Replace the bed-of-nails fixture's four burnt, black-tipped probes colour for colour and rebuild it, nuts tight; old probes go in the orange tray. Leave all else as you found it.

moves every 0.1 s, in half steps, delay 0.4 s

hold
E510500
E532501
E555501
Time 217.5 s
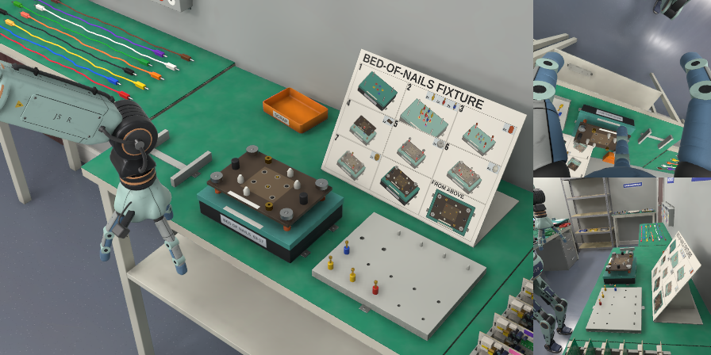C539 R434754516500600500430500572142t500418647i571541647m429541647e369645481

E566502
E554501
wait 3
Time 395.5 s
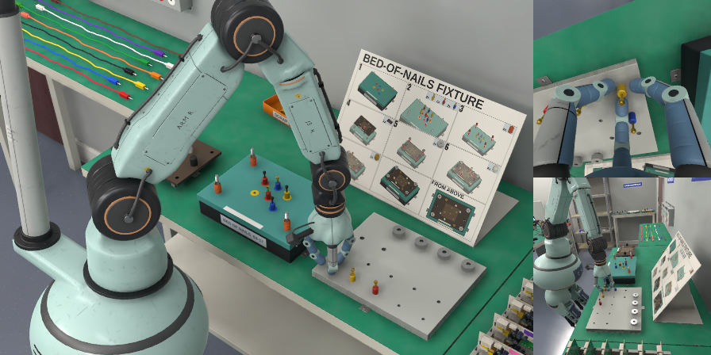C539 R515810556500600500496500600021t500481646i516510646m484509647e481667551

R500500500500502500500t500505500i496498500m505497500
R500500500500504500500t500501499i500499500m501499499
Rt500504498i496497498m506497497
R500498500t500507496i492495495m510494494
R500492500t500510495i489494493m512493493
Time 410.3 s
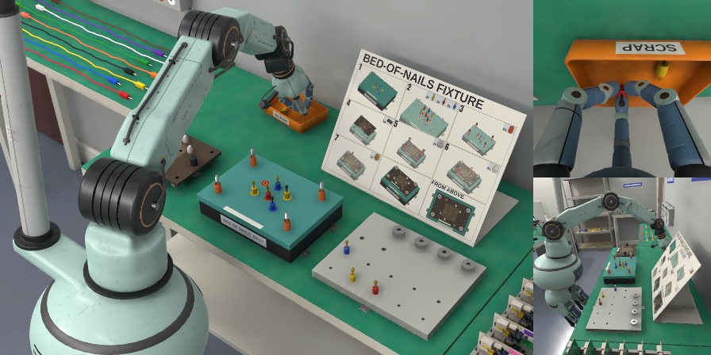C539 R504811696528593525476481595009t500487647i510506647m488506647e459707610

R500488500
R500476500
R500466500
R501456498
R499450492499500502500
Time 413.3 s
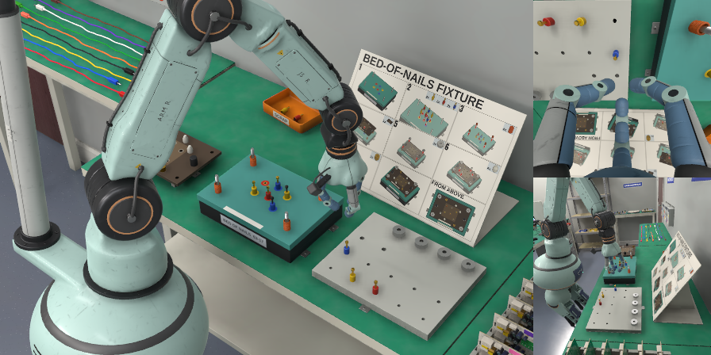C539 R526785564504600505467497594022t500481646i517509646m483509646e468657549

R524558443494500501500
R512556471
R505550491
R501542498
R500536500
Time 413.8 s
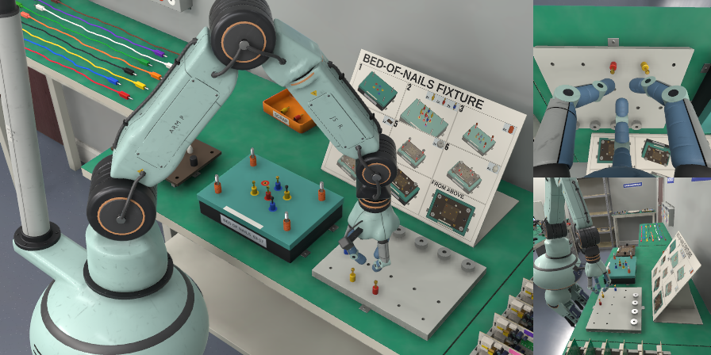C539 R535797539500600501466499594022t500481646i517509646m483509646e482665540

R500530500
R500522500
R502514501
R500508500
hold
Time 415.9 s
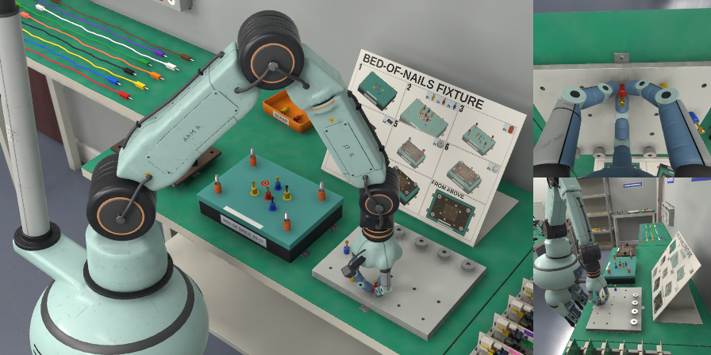C539 R536809538500600500469500595007t500488645i510506646m490506646e490672540

R498448503500502500500
R494444508499504502500
R482438527500506503500
R465434549502508501500
R444448576500512500500
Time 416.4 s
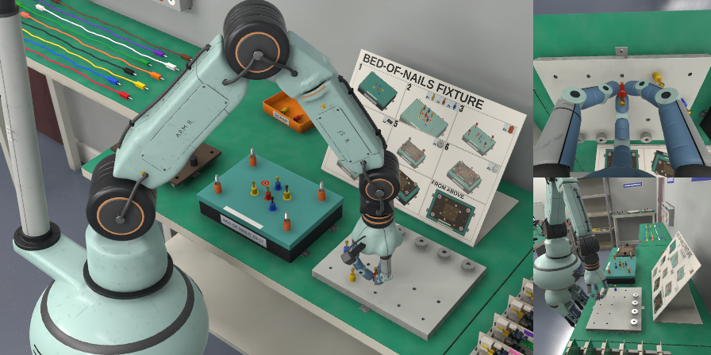C539 R536798538501600500470500595007t500488645i510506646m490506646e483666540

R432468594500516500500
R428480603500518500500
R427486605502518501500
R424490608502520501500
R424494608502520501500
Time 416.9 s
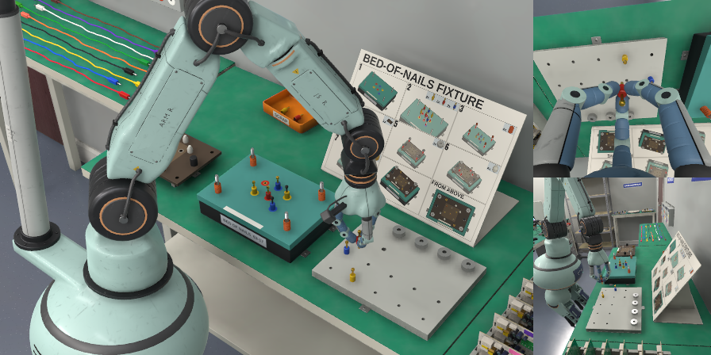C539 R525784553500600500479500598007t500488645i510506646m490506646e467656546

R423496607502520501500
R423498607502520501500
R424500608503518502500
R424502608503518502500
R429508602502514501500
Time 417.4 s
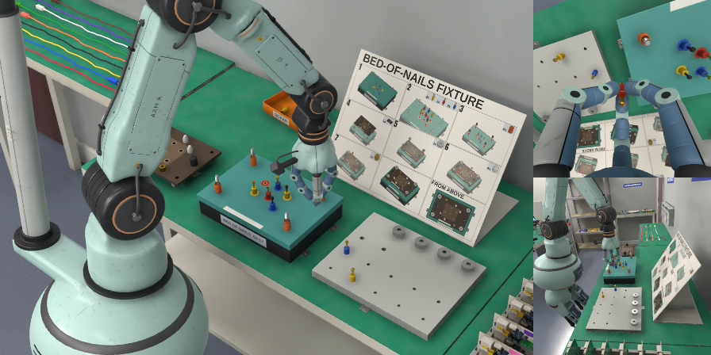C539 R502781585501600499499501600007t500488645i510506646m490506646e455652554

R436516592502512501500
R454528566502508501500
R472538539
R488540516502502501500
R498536506i490494494m509494494
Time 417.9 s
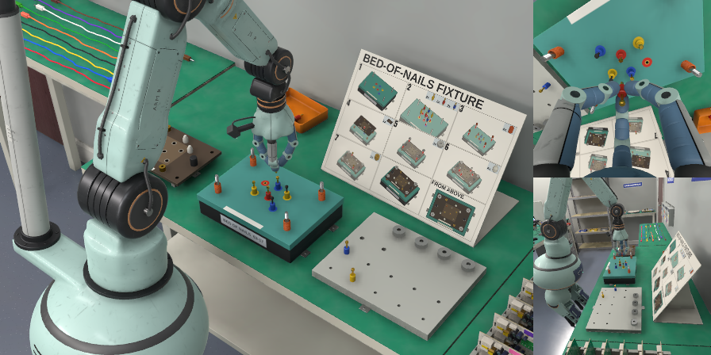C539 R485783609501600499512501599007t500488645i510506646m490506646e450654564

R502528501
R500520500
R500510500
hold
hold
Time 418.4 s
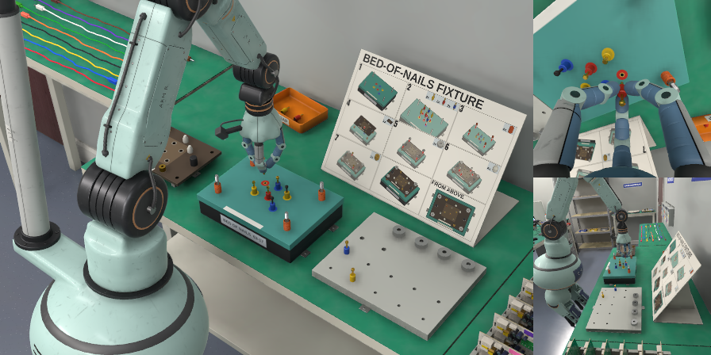C539 R481792614500600500514500599007t500488645i510506646m490505646e453659571

hold
R498508499
R498514499
R500514500
R500512500
R501510498
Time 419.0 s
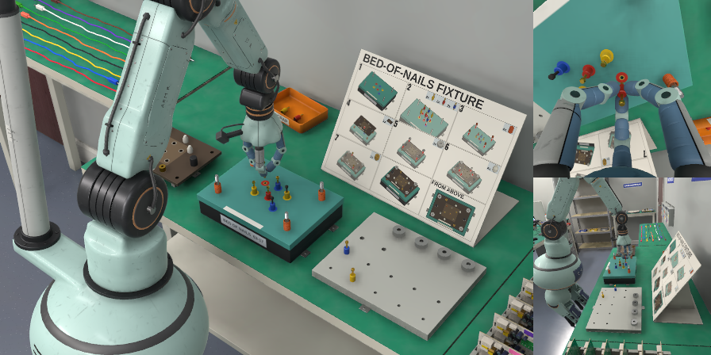C539 R481794614500600500514500599007t500488645i510506646m490505646e454660572

R501508498
R500506500
R499506502
R500504500
hold
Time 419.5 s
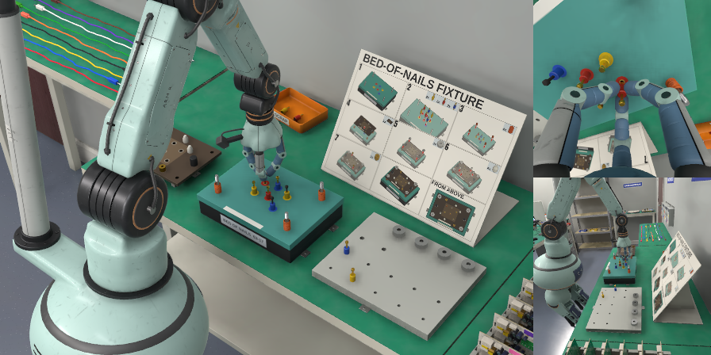C539 R481797614500600500514500599007t500488645i510506646m490505646e455661574

hold
hold
R500504500t500513494i484490490m516491491
R500506500t500519489i477486483m523487483
R500510500t500519489i476486482m524486483
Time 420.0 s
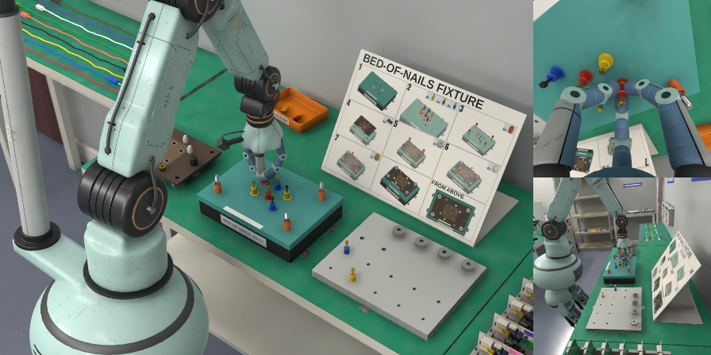C539 R481798614500600500514500599007t500488645i510506646m490505646e455662574

R500516500
R500520500
R500522500
R498524499
R498528499m524486482
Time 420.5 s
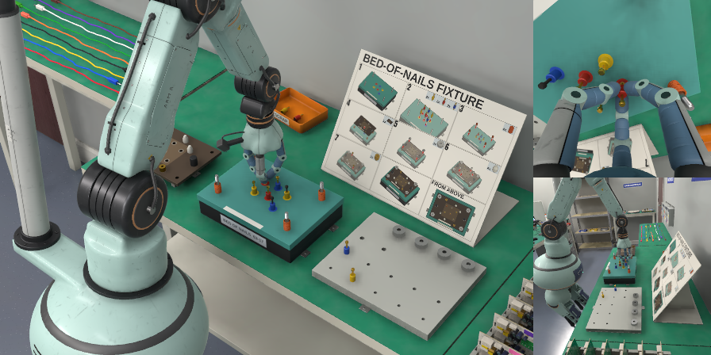C539 R481799614500600500514500599005t500489645i510505645m491505645e456662575

R500526500
R500518500
R500510500
R500502500
R498498499
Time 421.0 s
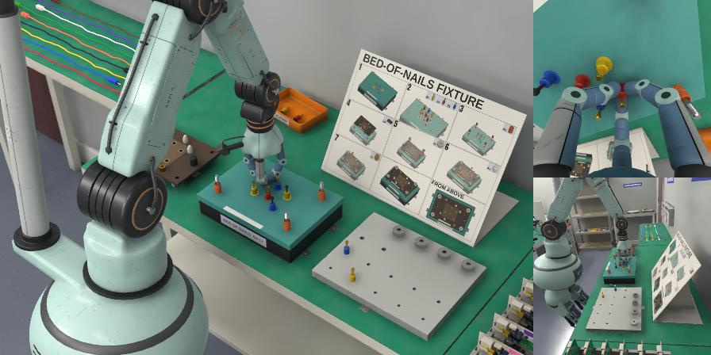C539 R481801614500600500514500599005t500489645i509505645m491505645e457663577

R498496499
hold
hold
R500500500
hold
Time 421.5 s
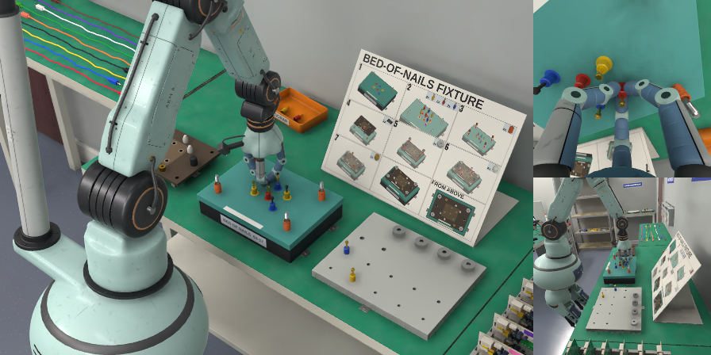C539 R481801614500600500514500599005t500489645i510505645m491505645e457663576

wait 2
R498498499t500511494i485491490m516491490
R498498499500498500500t500502499i497498499m503498499
Rt500498500i501501500m499501500
R500496500500498500500t500496500i503502500m497502500
R500488500i503501499
R500476500
R498464499t500499500i502501500m497501500
R501458498t500498501i502502501m497502500
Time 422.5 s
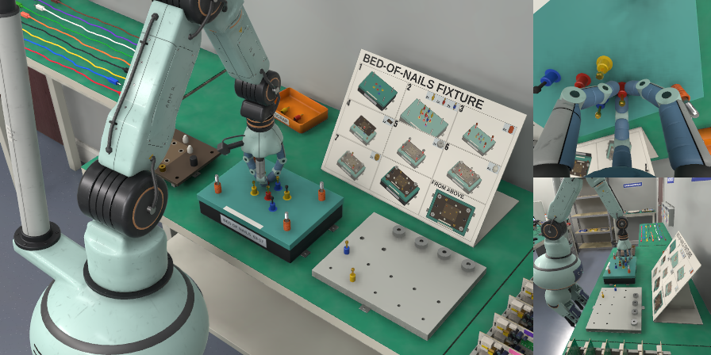C539 R481800614500600500513500599011t500486645i511507646m488506646e456663576

R510456490500496500500t500498501i502502501
R521460479500492500500t500498501i502501501
R540474458499484502500
R555492442499480502500t500499500
R549514449500484500500
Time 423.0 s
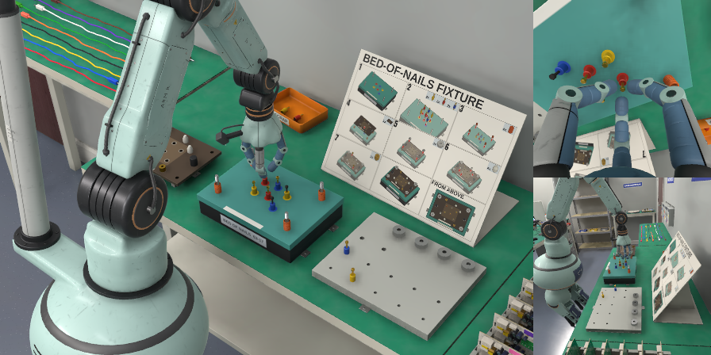C539 R482791613500600500511500599017t500483646i514509646m485508646e453658570

R532532464500488500500t500499500
R515540484
R505542496
R500534500
R500528500
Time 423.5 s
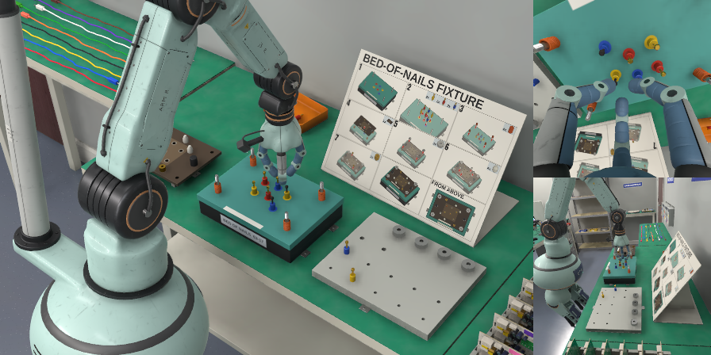C539 R493792601499600500497500600020t500482646i515509646m484509646e457657565

R500520500
R500514500
hold
hold
hold
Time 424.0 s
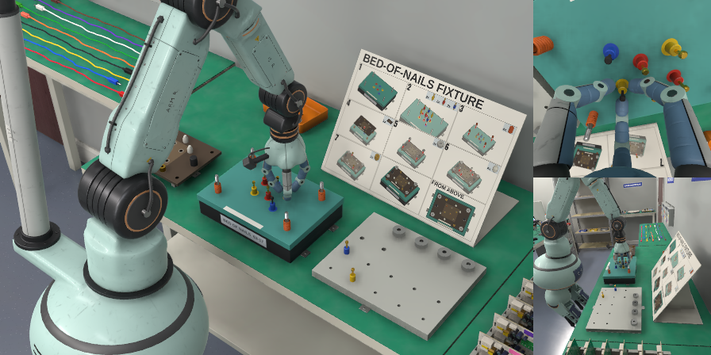C539 R493799601499600500497500600020t500481646i515509646m484509646e462662569

Rt500505500i496498500m503498500
hold
Rt500505500i496498500m504498500
Rt500505500i496498500m504498500
Rt500505500i496498500m504498500
Rt500503500i500499500m504498500
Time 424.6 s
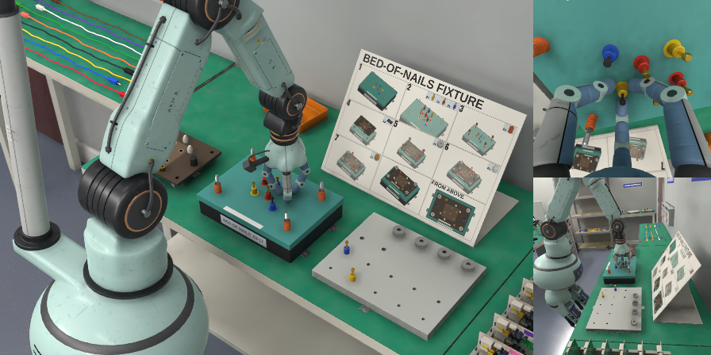C539 R493800601499600500497500600017t500484647i514508647m485508646e462662570

Rt500506497i492495495m508496496
Rt500518489i477486483m522487484
Rt500527480i466481470m532481470
R499500502t500526481m531482472
R499498502m531483472
R500492500t500526482i468480471m532482472
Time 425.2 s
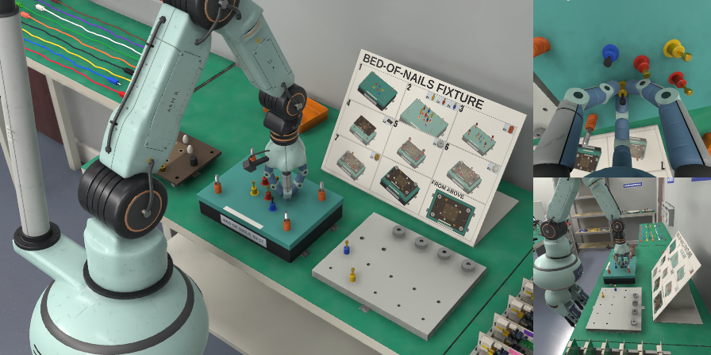C539 R493800601499600500497500600007t500489647i511506647m490506647e462662570

R500488500t500528479i465479466m534481467
R500484500i465479465m535481466
R500484500
hold
R500496500
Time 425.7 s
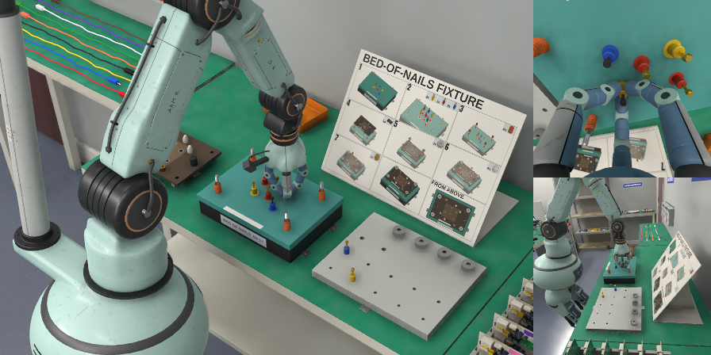C539 R493800601499600500497500600005t500490645i510506646m491505645e462662570

hold
hold
R500498500t500523484i469481473m530483474
R500494500t500518489i475485481m524487482
R500486500t500515492i479487485m520489486
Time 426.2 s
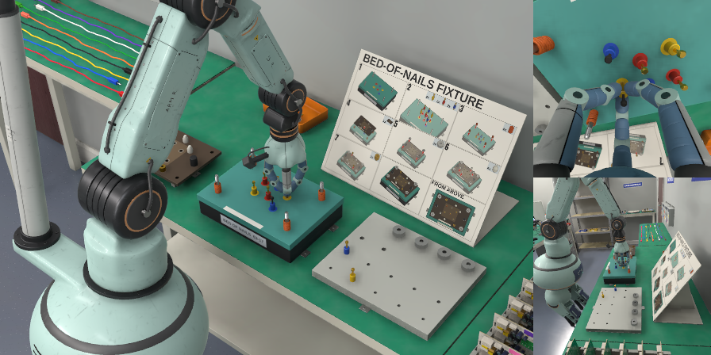C539 R493798601499600500497500600004t500491645i510506646m491505645e461661569

R500480500t500513493i482489488m518491488
R500470500t500511494i484490490m515493490
R499462502t500510495i486491491m514494492
R500454507501498498500i487492492m513494493
R501448521502498497500t500509495m512495493
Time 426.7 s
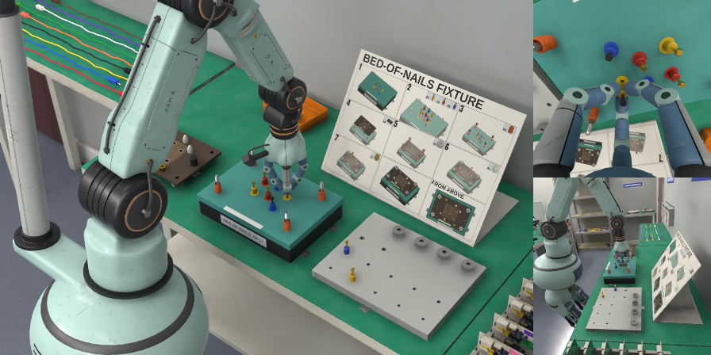C539 R493795601499600500497500600006t500490646i510506646m490505645e460659567

R502452552504498495500t500508496i488493493
R506462588504496495500m511495494
R508482615505496494500i489493493
R508496630507496490500
R508502637509494489500m510496494
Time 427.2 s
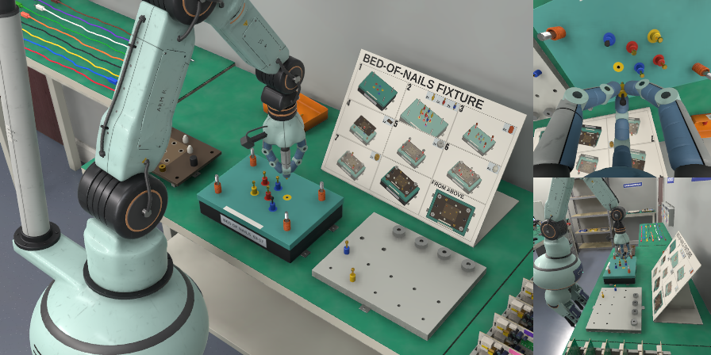C539 R494782609502600502495498600006t500489646i510506646m490506646e453655563

R508502637510492487500i489494494
R507502635510492487500
R507502635513494487500t500507496m510495495
R509504636513494487500
R509504636511492486500
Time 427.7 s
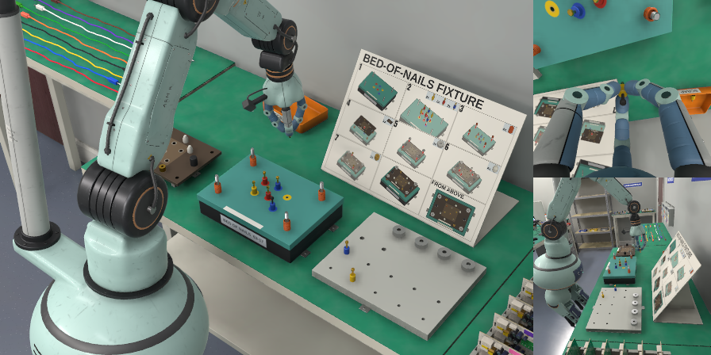C539 R496780641510599507490494599007t500489646i511506646m490506646e455663578

R509504639510492487500
R509506633511494489500
R507522619510494490500
R506542600507494490500
R505568572507496490500
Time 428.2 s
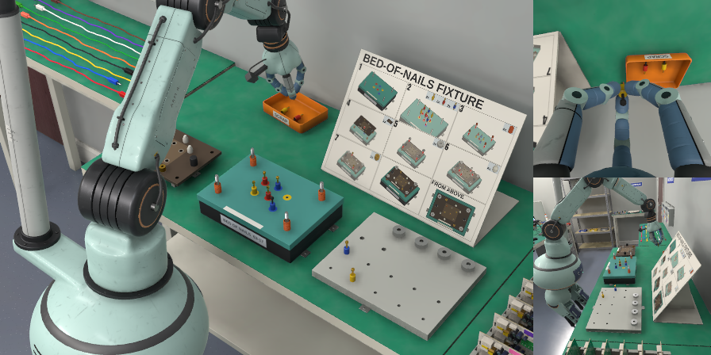C539 R498781678520596517482487598007t500489646i510506646m490506646e455680596

R505584542508496493500
R503574520506498495500
R502550507
R500528500
hold
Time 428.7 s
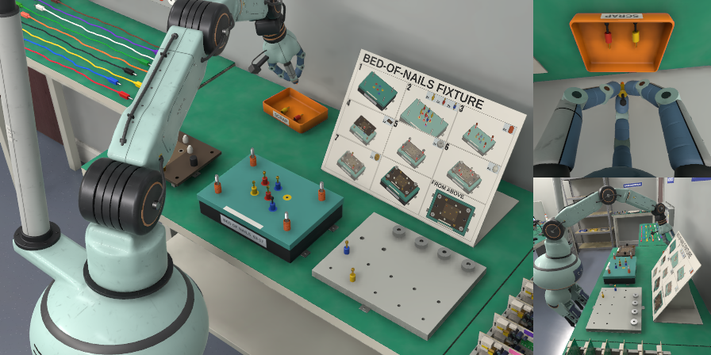C539 R499796702527593524477482596007t500489646i510506646m490506646e455703610

hold
R500500500
R502502501
R502516501500498500500
R503532500
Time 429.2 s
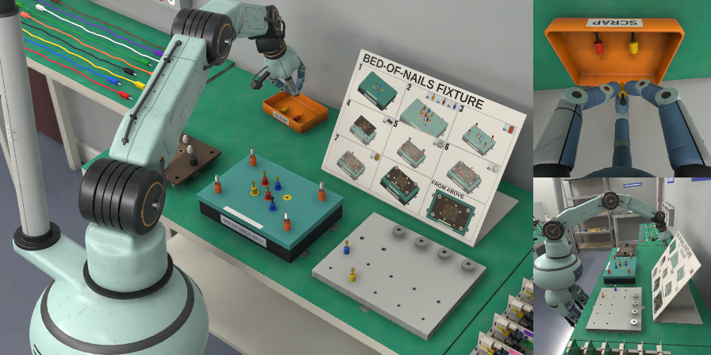C539 R499801702528593525477481596007t500489646i510506646m490506646e456707611

R503540500
R503536500
R503528500
R502516501
R500508500
hold
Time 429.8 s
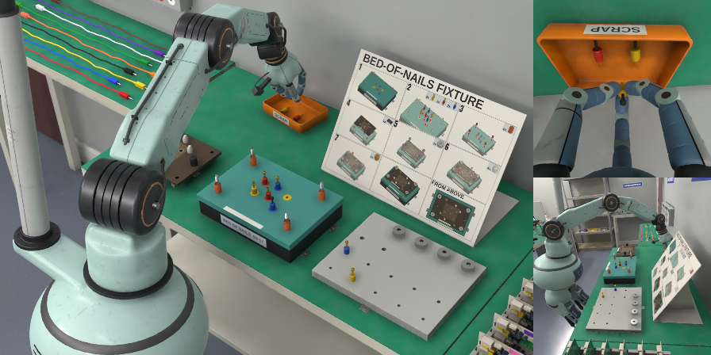C539 R500807702528593525476481595007t500489646i510506646m490506646e456711613

R500500500
hold
Rt500505498i492495496m508496496
Rt500502500i497498499m503499499
Rt500499500i501501500m499501500
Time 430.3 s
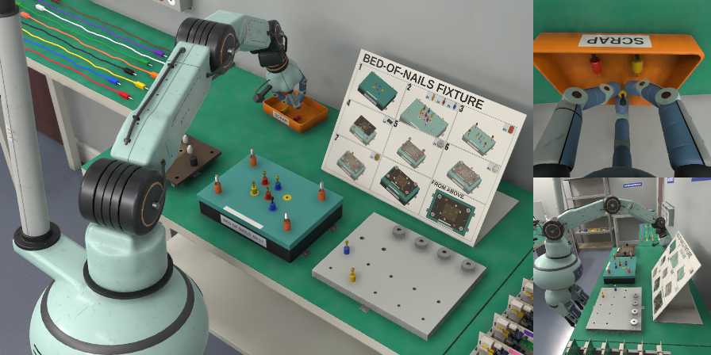C539 R500811702528593525476481595007t500489646i510506646m490506646e457713613

R500500500500498500500t500497500i502502500m497502500
Rt500495499i504503499m496503499
R500500500498498499500t500494500i505503500m495503500
R500498500498498499500i504502500
R500488500
R500476500
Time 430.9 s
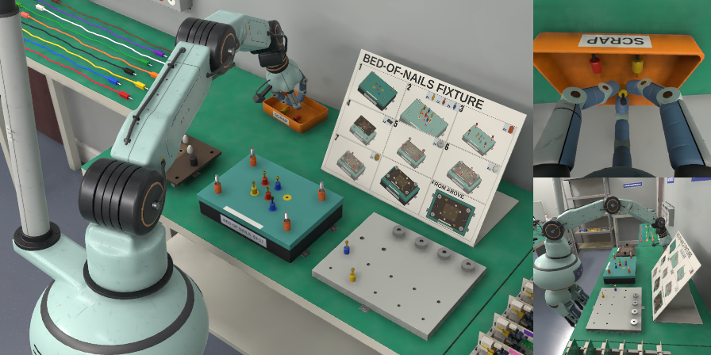C539 R500811702528593525475481595015t500485646i514508646m487508646e457713613

R498466499
R500458497
R500450490
R498448476499498502500
R497450442498498503500
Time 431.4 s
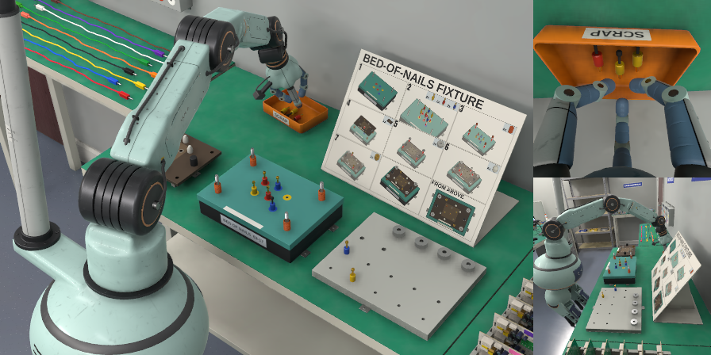C539 R500806702528593525474482595022t500481646i517510646m484510646e456710612

R495456405495498504500
R493466378494500505500
R490478369494498505500
R491482364492498507500
R491484361492498507500
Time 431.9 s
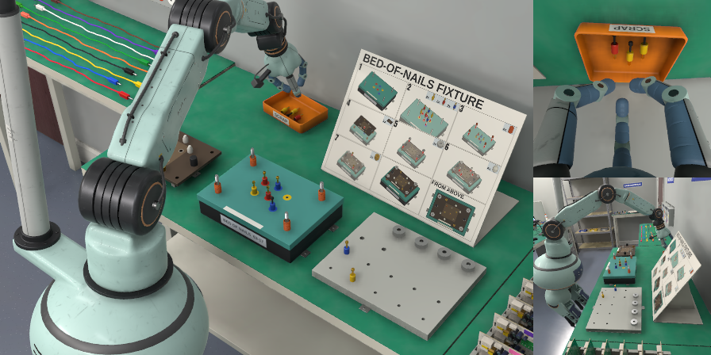C539 R499793690526593524473483595022t500481646i517510646m484510646e456691604

R496484361491498508500
R502484363490498507500
R511486365490498507500
R521488365490496510500
R531490368490496510500
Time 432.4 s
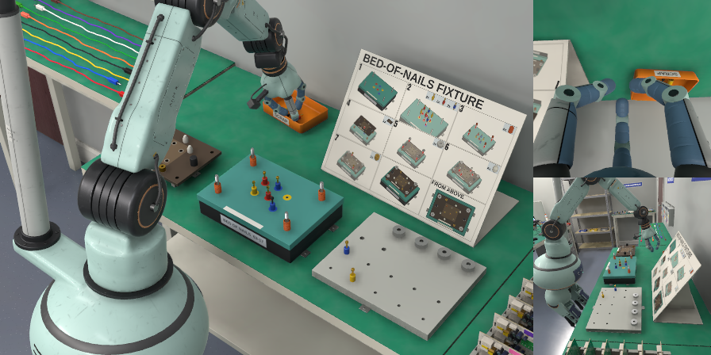C539 R497787650520596519472487595022t500481646i517510646m484510646e455668584

R539490368490496507500
R540490369490498507500
R541490368491498508500
R544494367491496508500
R543498369491496508500
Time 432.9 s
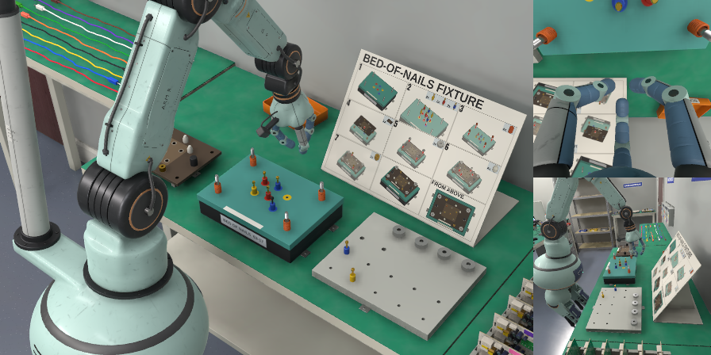C539 R504784614513598512470492595022t500481646i517510646m484510646e456657566

R542504371490498507500
R542512371490498507500
R543524369492498507500
R542534373494498505500
R538548385494498505500
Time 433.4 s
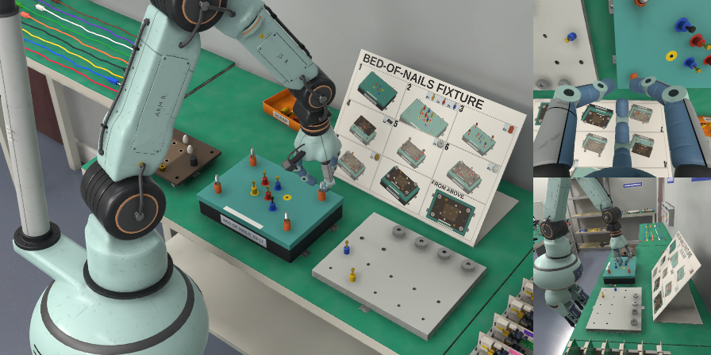C539 R515783579505600506468496595022t500481646i517510646m484510646e460654553

R532560403494498505500
R523566434
R512562469
R503552490
R502544497
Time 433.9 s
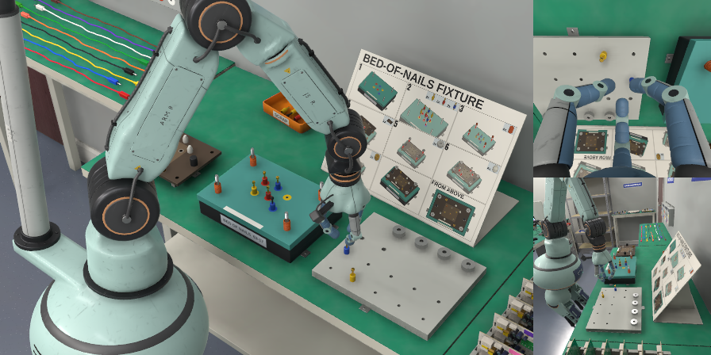C539 R524793551500600502466498594022t500481646i517510646m484510646e473660545

R501538498497500500500
R500532500
R500522500
R500514500
R500506500
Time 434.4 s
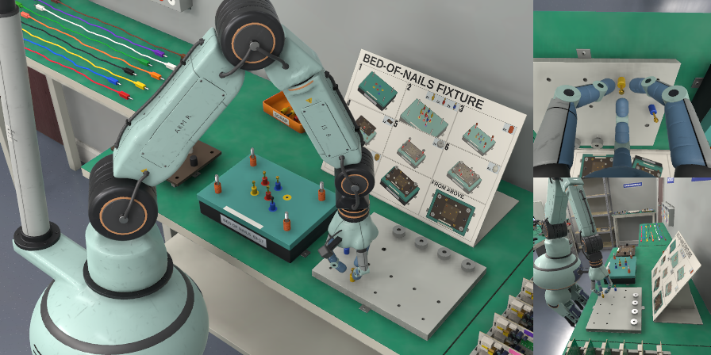C539 R525808546499600500466500594022t500481646i517510646m484510646e484668545

hold
hold
Rt500505500i496498500m503498500
R502500501500502500500
Rt500505500i496498500m503498500
